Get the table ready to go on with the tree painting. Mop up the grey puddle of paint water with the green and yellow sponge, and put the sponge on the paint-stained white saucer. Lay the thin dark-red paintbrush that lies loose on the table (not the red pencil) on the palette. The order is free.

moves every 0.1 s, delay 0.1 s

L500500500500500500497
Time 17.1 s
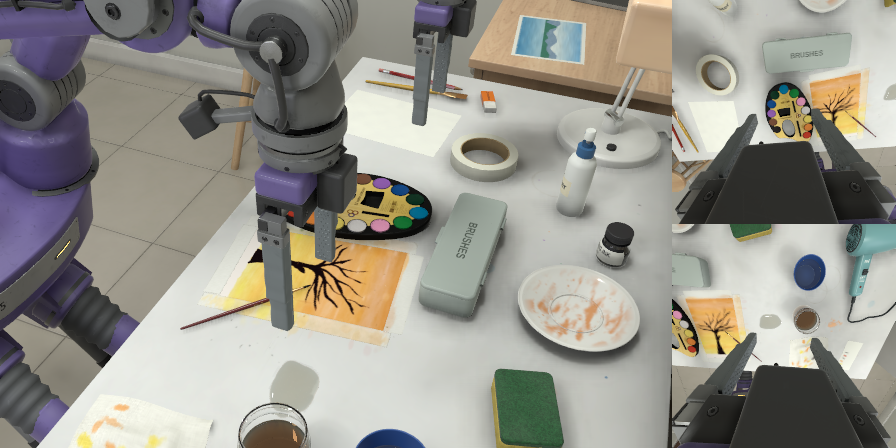C539 R495608366500600500463500407080e397556396 L531615457500600500463500407080e431556481

L495502496500498500500
L486506490500495500491
L476511482500491500500
L468515475500487500493
L463517471500485500500
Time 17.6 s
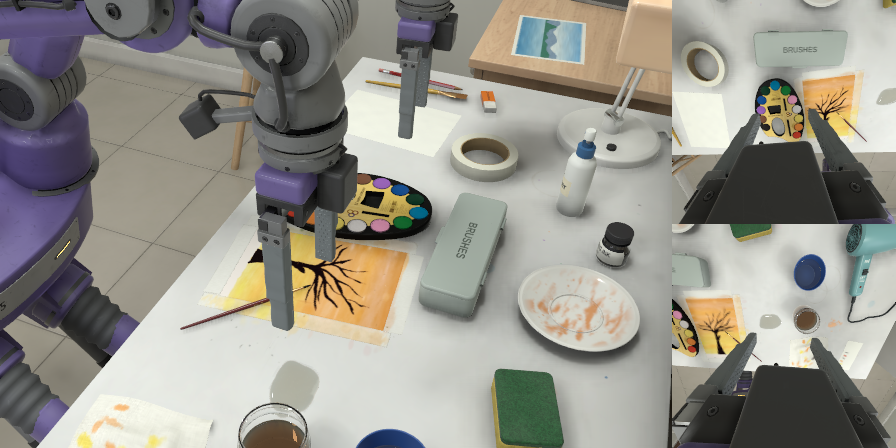C539 R495608366500600500463500407080e397556396 L524618451500600500472500404065e426553481

L460517470500484500494
L460518469500484501500
L460518469500484501493
L460518469500484500500
L460518470499484500494
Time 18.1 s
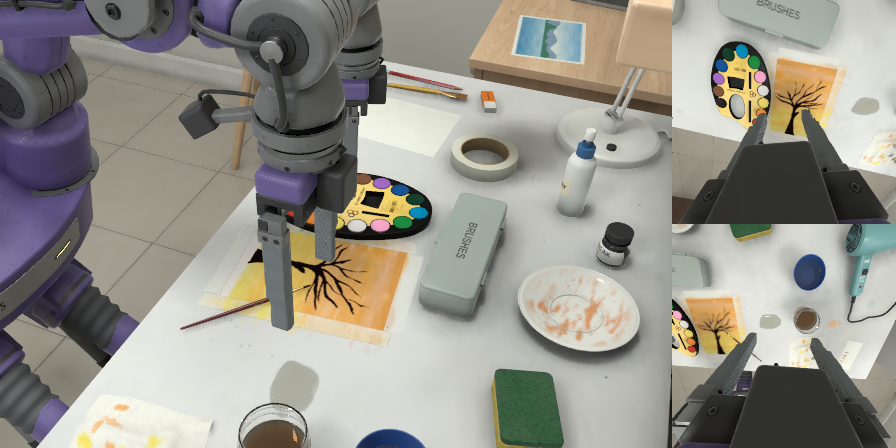C539 R495608366500600500463500407080e397556396 L503628434500600501502501400051e413547481

L460518470499485501500
L460518469500485501494
L460518469500484501500
L460519469499484500495
L464524472499485500500
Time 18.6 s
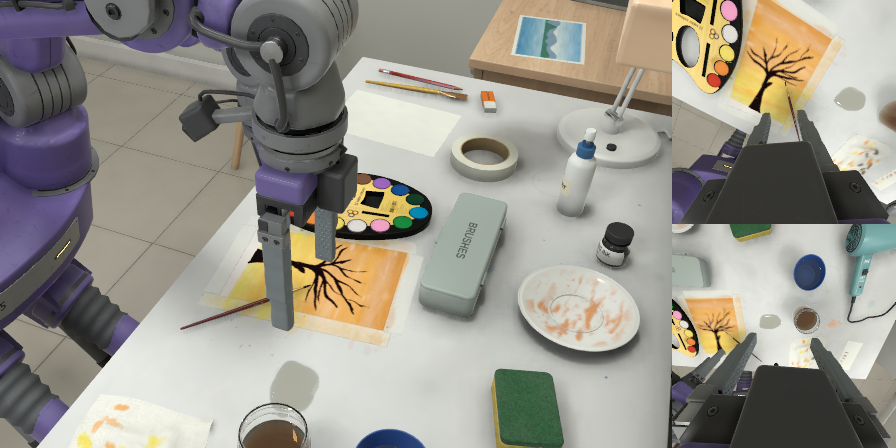C539 R495608366500600500463500407080e397556396 L481638417500600500531500405034e406545482

L469531476500487501500
L479535484500492501500
L491535493
L498528498499499500500
L500520500
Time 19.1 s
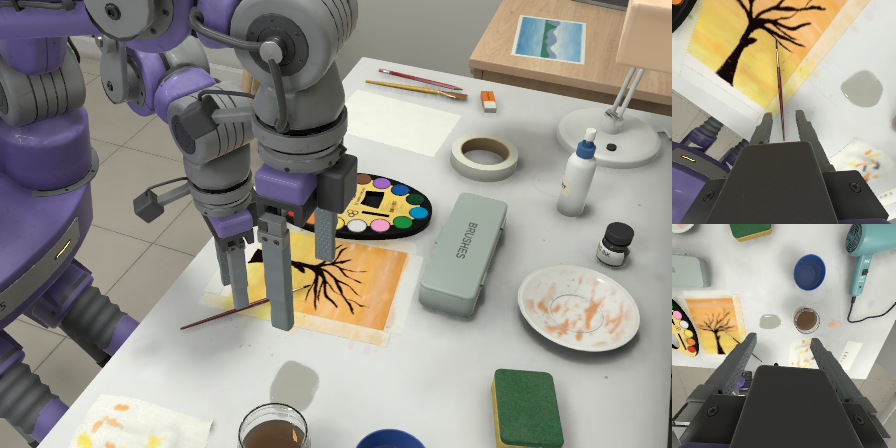C539 R495608366500600500463500407080e397556396 L470655408500600500546500411034e409547478

L500512500
hold
hold
L500500500500500500495
L501501501
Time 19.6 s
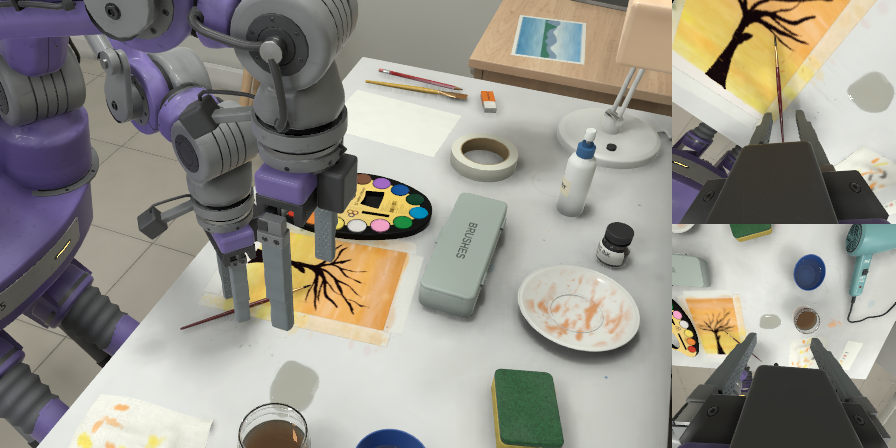C539 R495608366500600500463500407080e397556396 L470660408500600500546500411034e411548476

L502503503501502501500
L502504504501502501495
L502504503500502500500
L502504503500502500500
L501504502
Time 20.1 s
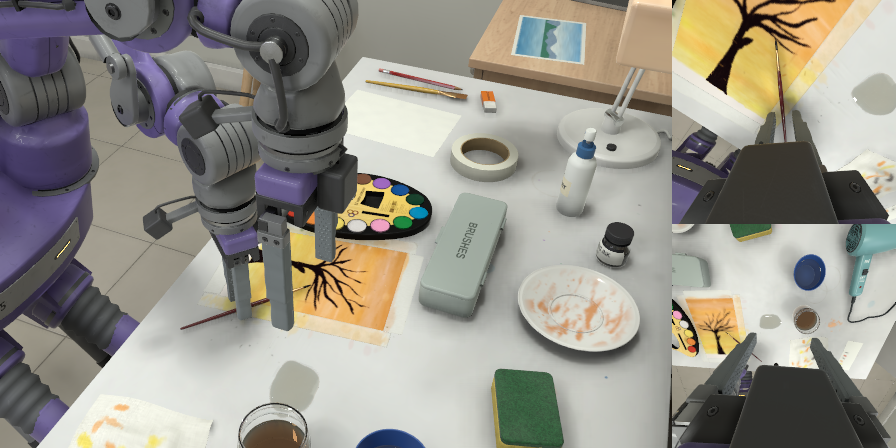C539 R495608366500600500463500407080e397556396 L470661409500600500543500410024e411548475

L501504500
L500504500
L500504500
L500504500
L500500500
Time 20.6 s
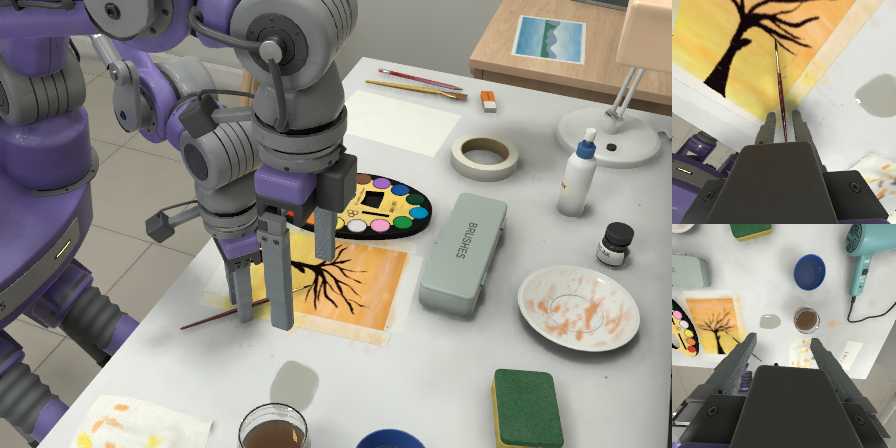C539 R494608366500600500463500407080e397556396 L471663410499600500543501410024e412548475

hold
hold
hold
hold
hold
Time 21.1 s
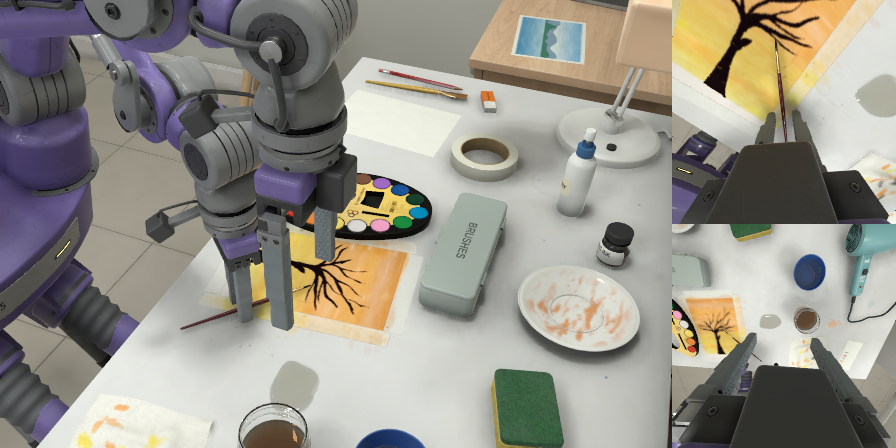C539 R495608366500600500463500407080e397556396 L471663410499600500543501410024e412548475

L500500500500500500490
L500500500500500500490
L500500500500500500490
hold
L500500500500500500493
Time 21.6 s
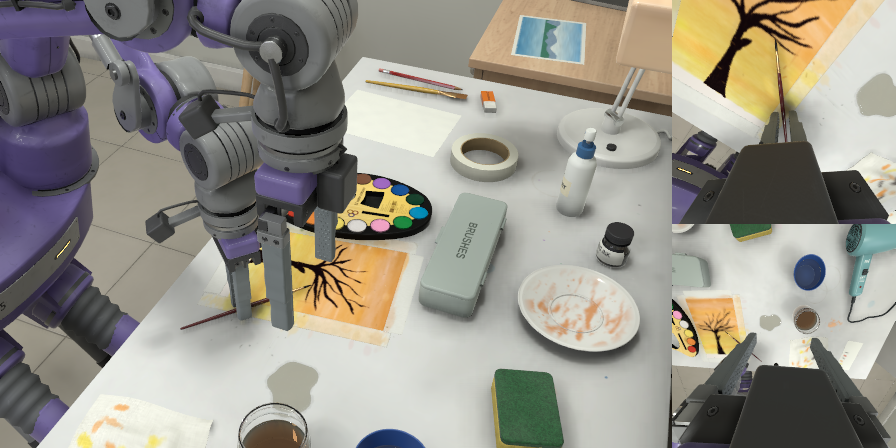C539 R495608366500600500463500407080e397556396 L471663410499600500543501410014e412548475

L500500500500500500486
hold
hold
L500498500
L500493500
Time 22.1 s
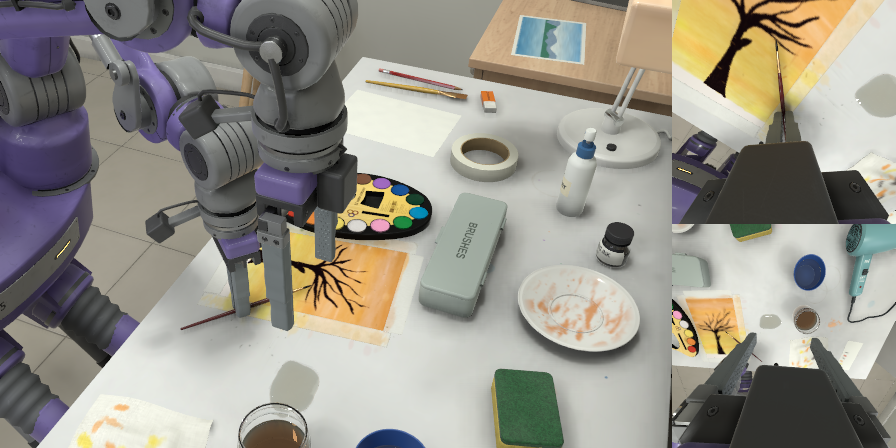C539 R495608366500600500463500407080e397556396 L471663410499600501543501410004e412548475

L500487500
L500480500
L500479500
L500487500
hold
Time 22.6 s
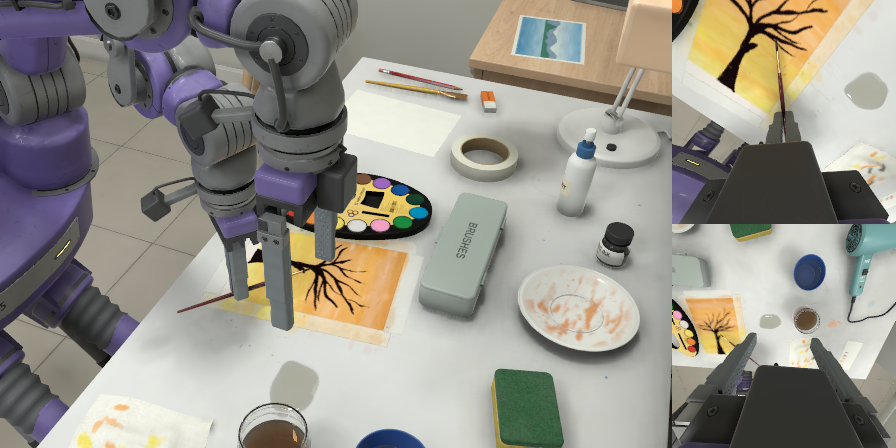C539 R495608366500600500463500407080e397556396 L471654410499600500543501410004e409547478

hold
L506500508500503500500
L512500517500507500500
L519499527500512500500
L524499534500515500500
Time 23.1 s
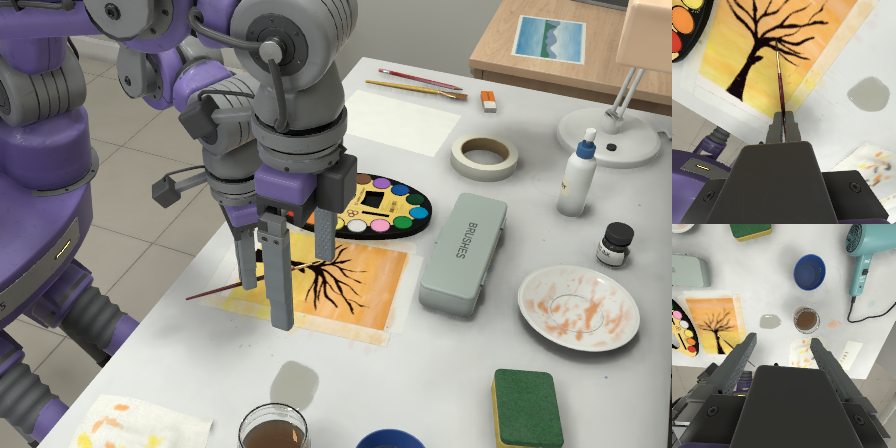C539 R495608366500600500463500407080e397556396 L474654415499600500536501407004e409546479

L527499539500517500500
L528499540500517499500
L528498540500517499500
L528498540500517499500
L528499540500518500500
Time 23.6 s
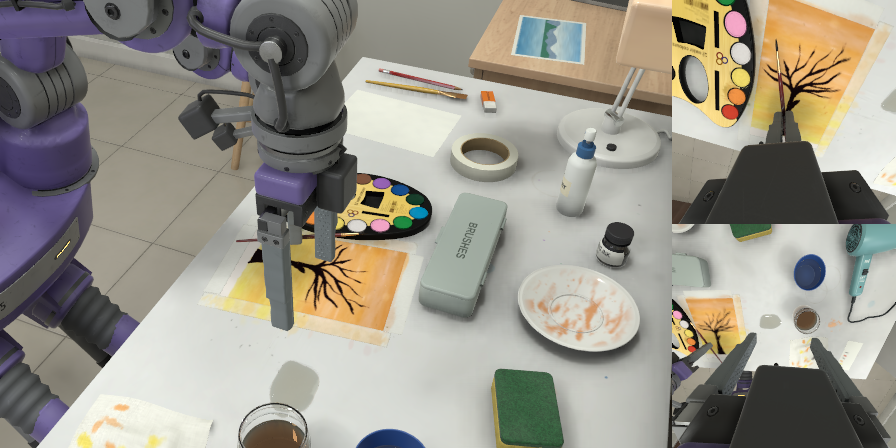C539 R495608366500600500463500407080e397556396 L488653436500600500506500400004e408546482

L528499540501518500500
L528501539501517499500
L525504535500515499500
L516511523500510500500
L507516511501505500500
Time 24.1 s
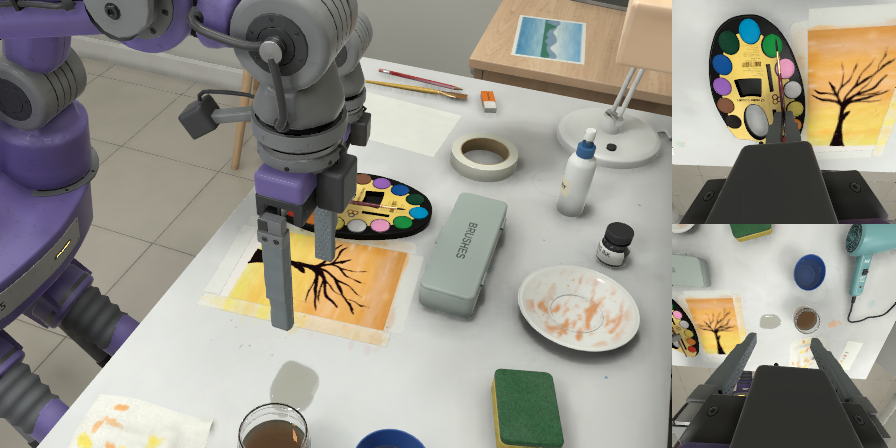C539 R495608366500600500463500407080e397556396 L502654456500600499476499403004e413547483

L502515503
L501510500500500500516
L500505500
hold
hold
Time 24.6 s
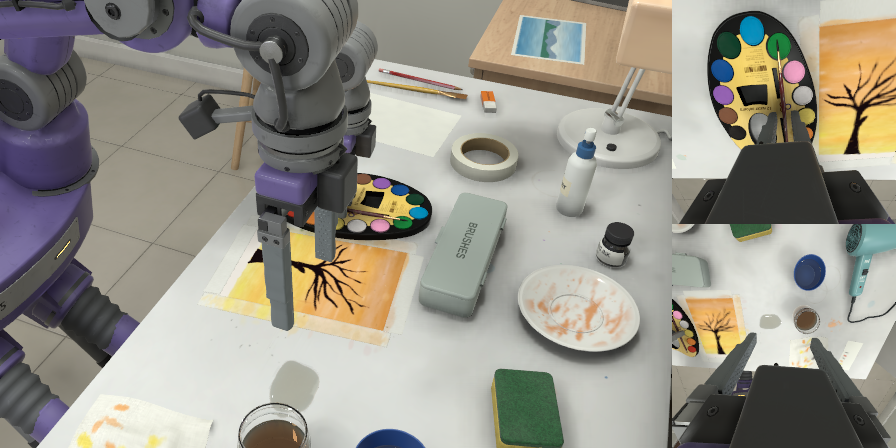C539 R495608366500600500463500407080e397556396 L503660458500600500473500404020e417549483

hold
hold
R500498500 L500498500
R500494500e500494500 L500494500e500494500
R500487500e500486500 L500487500e500487500
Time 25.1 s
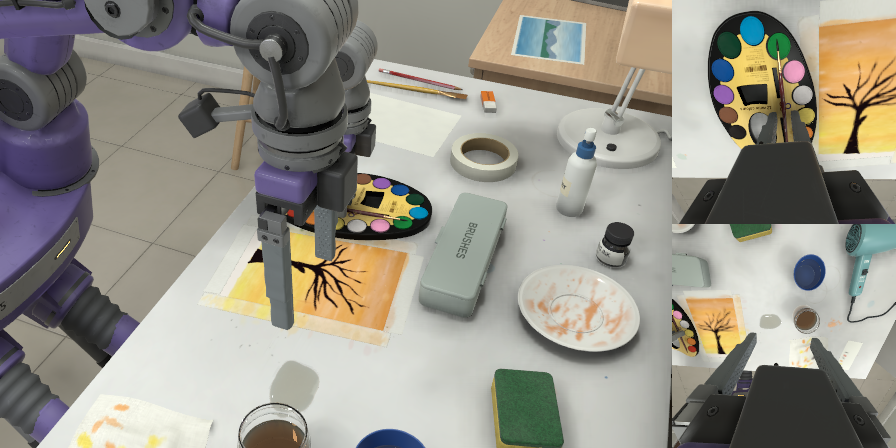C539 R495608366500600500463500407080e397556396 L503659458500600500473500404020e416548483

R500481500e499480500 L501481499e500481500
R501476500e500479500 L501477499e499479500
R501473500e501479500 L501473500e498478501
R501476500e500478500 L501476500500500499500e498478500
R500477499e499477500 L501477500e499478500
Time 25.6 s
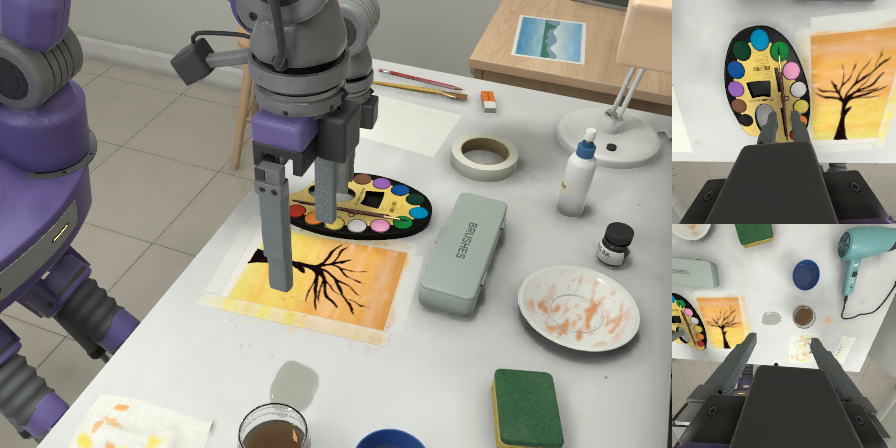C539 R495595366500600500463500407080e397547396 L504647458500600500473500404020e416539483

R501478499e499476500 L501478499e501478500
R501478500e498474500 L501478500e502478499
R501479500e497473501 L501479500e503477499
R500478500500500499500e497472501 L501478500e503476499
R500479500e497471501 L501479499e504476499
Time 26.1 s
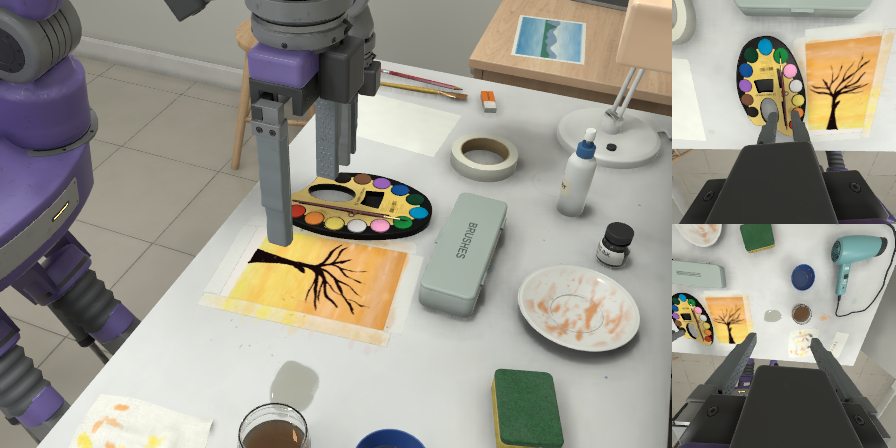C539 R495583365500600500463500407080e397533396 L504635458501600499473500404020e416526483

R501479500e498471500 L500479499e504475498
R501480499e499470500 L500480500e505475498
R500482500e498470500 L500482500e506475498
R499486500500500501500e498470501 L499486501e508476497
R498492501e498475500 L497492501e509481497
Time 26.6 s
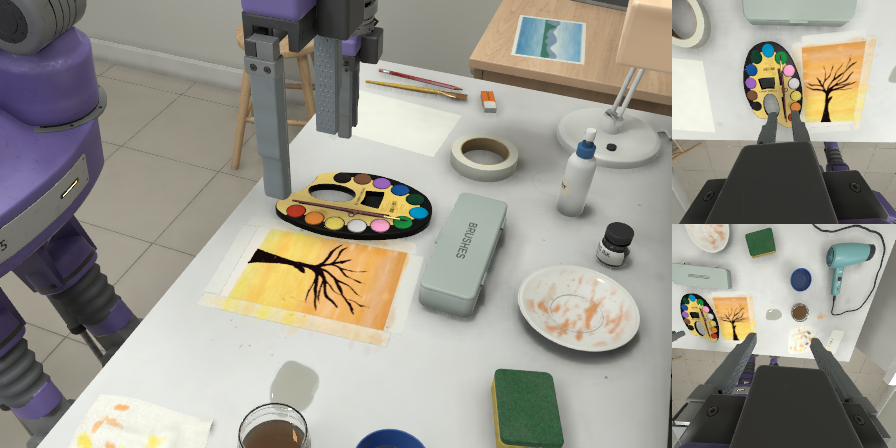C539 R495572365501600500463500407080e396517396 L504624457501600499473500404020e418513482

R498499501 L497499501500500501500
R499503501
hold
R498495501500500500500
hold
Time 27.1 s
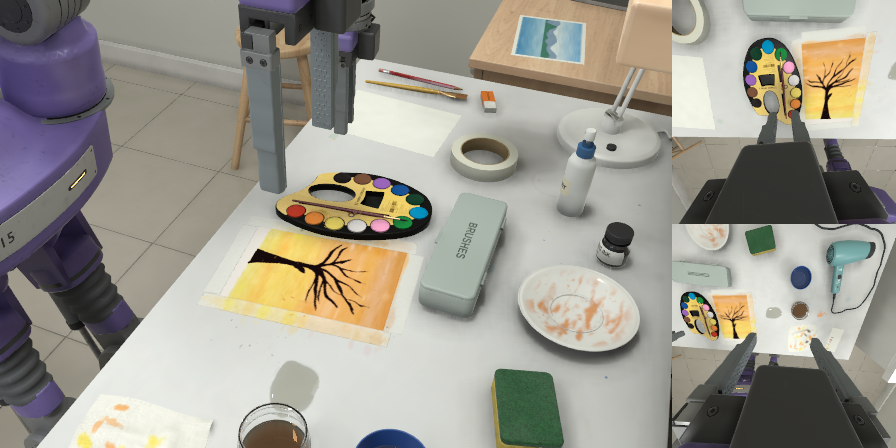C539 R494572366500600500463500407080e395511397 L503623458500600499473500404020e421508481

L504500497500501500503
L507502492499504499500
L510503485497508498508
L516504477496512497500
L522505470495515496506
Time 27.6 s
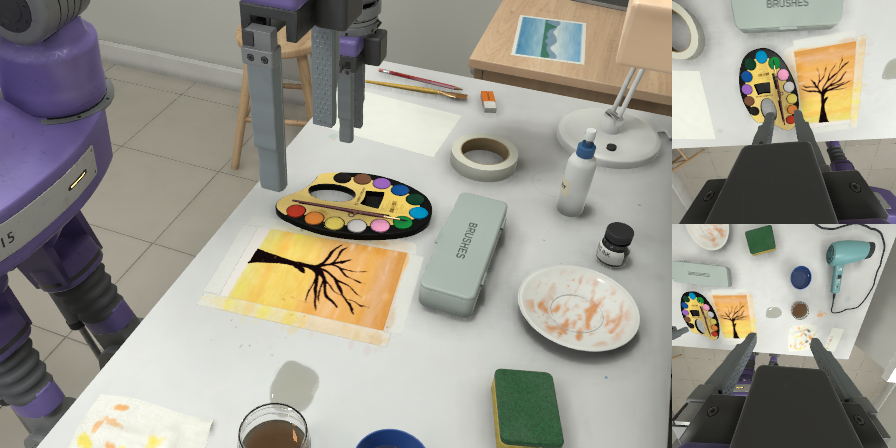C539 R494571366500600500463500407080e395511396 L506624453502600497465498406029e423509480

R501500499 L524506467494517496500
L524506467494517496505
L523505467494517496500
L523505466494518496506
L523506466493518496500
